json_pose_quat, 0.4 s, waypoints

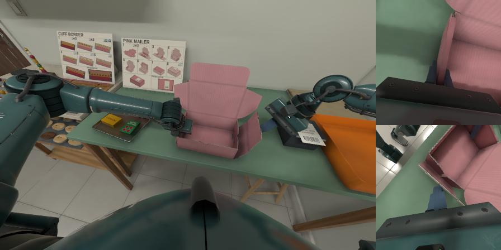R 440 -222 115, 10 44 -89, 65 65 40, 0. L 492 68 20, 44 -8 -90, -16 -99 1, 9. Base. Head 5 46. Camera 109 7 460, 69 6 -72, 9 -100 0
{"right": {"position": [0.440, -0.222, 0.115], "rotation": [0.032, -0.349, -0.907, -0.231], "gripper": 0.000}, "left": {"position": [0.492, 0.068, 0.020], "rotation": [0.021, 0.970, -0.079, 0.228], "gripper": 0.009}, "base": [0.000, 0.000, 0.000], "head": [0.091, 0.800]}

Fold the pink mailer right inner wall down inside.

{"right": {"position": [0.449, -0.187, 0.119], "rotation": [0.001, -0.139, -0.983, -0.118], "gripper": 0.013}, "left": {"rotation": [0.027, 0.970, -0.078, 0.230], "gripper": 0.000}}
